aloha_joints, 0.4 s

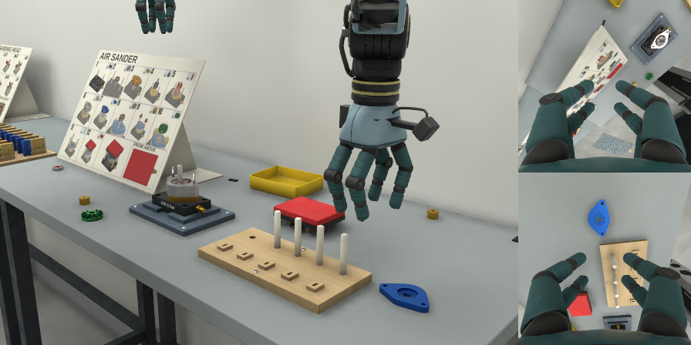R joints 67 83 -103 110 -106 58 37, 354 -393 1004, 0 1 -100, -100 9 0, 49, tips 19 -32 131, 19 33 130, -19 33 131, -19 -33 131. L joints 101 54 -100 112 -85 87 -82, 442 201 1215, 0 0 -100, -76 -65 0, 28, tips 18 22 131, 19 -22 131, -19 -22 131, -19 22 131. Torso joints 932. Base. Camera -238 -785 1258, 67 68 -29, 71 -70 -1
[1.760, 0.946, -1.738, 1.957, -1.478, 1.514, -1.440, 0.25, 0.018, 0.022, 0.131, 0.019, -0.022, 0.131, -0.019, -0.022, 0.131, -0.019, 0.022, 0.131, 1.175, 1.456, -1.792, 1.927, -1.856, 1.014, 0.650, 0.44, 0.019, -0.032, 0.131, 0.019, 0.033, 0.130, -0.019, 0.033, 0.131, -0.019, -0.033, 0.131, 0.932, 0.000, 0.000, 0.000]

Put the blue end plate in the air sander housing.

[1.760, 0.946, -1.738, 1.957, -1.478, 1.514, -1.440, 0.25, 0.019, 0.022, 0.130, 0.019, -0.022, 0.131, -0.019, -0.023, 0.131, -0.019, 0.023, 0.131, 1.066, 1.374, -1.830, 1.612, -1.743, 0.822, 0.431, 0.44, 0.019, -0.033, 0.131, 0.019, 0.033, 0.131, -0.019, 0.033, 0.131, -0.019, -0.033, 0.131, 0.932, 0.000, 0.000, 0.000]
